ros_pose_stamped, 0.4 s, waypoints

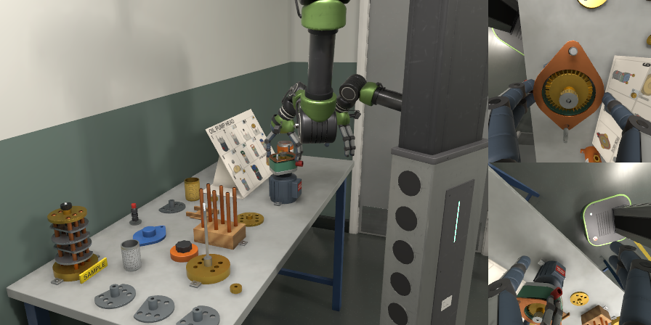R 368 -143 202, 1 0 -100, -98 18 -1, 120, tips 0 -69 145, 12 68 147, -12 68 146. L 493 12 175, 0 0 -100, 87 49 0, 97, tips 0 57 146, 12 -57 147, -12 -57 147. Base. Camera -717 1000 646, 79 -53 -30, -57 -82 -3
right_pose: {position: {x: 0.3678, y: -0.1428, z: 0.2020}, orientation: {x: -0.642, y: 0.767, z: -0.001, w: 0.003}}
right_gripper: {position: 0.1199}
right_thumb: {thumb_x: 0.0000, thumb_y: -0.0693, thumb_z: 0.1449}
right_index: {index_x: 0.0115, index_y: 0.0677, index_z: 0.1465}
right_middle: {middle_x: -0.0115, middle_y: 0.0676, middle_z: 0.1465}
left_pose: {position: {x: 0.4929, y: 0.0115, z: 0.1750}, orientation: {x: -0.504, y: -0.864, z: 0.000, w: 0.000}}
left_gripper: {position: 0.0975}
left_thumb: {thumb_x: 0.0000, thumb_y: 0.0572, thumb_z: 0.1456}
left_index: {index_x: 0.0115, index_y: -0.0573, index_z: 0.1469}
left_middle: {middle_x: -0.0115, middle_y: -0.0574, middle_z: 0.1470}
base: {forward: 0.0000, left: 0.0000, turn_left: 0.000}

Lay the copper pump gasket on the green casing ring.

right_pose: {position: {x: 0.3683, y: -0.1427, z: 0.2017}, orientation: {x: -0.645, y: 0.765, z: -0.003, w: 0.001}}
right_thumb: {thumb_x: 0.0000, thumb_y: -0.0693, thumb_z: 0.1450}
right_index: {index_x: 0.0115, index_y: 0.0674, index_z: 0.1466}
left_pose: {position: {x: 0.4929, y: 0.0115, z: 0.1744}, orientation: {x: -0.498, y: -0.867, z: 0.002, w: -0.002}}
left_gripper: {position: 0.0989}
left_thumb: {thumb_x: 0.0000, thumb_y: 0.0593, thumb_z: 0.1456}
left_index: {index_x: 0.0115, index_y: -0.0585, index_z: 0.1470}
left_middle: {middle_x: -0.0115, middle_y: -0.0586, middle_z: 0.1470}
base: {forward: -0.0001, left: 0.0000, turn_left: 0.000}
